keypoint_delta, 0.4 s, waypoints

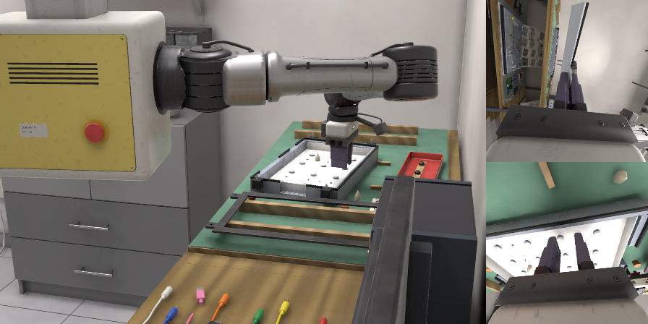R 228 505 1544, 0 100 1, -43 1 -90, 26. L -512 489 1799, 99 -2 14, -2 -100 0, 2. Base. Camera 586, -1 31 95, 100 2 0

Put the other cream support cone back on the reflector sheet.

R522511404501501500501501500 L500501500500500501501491500 B500500500
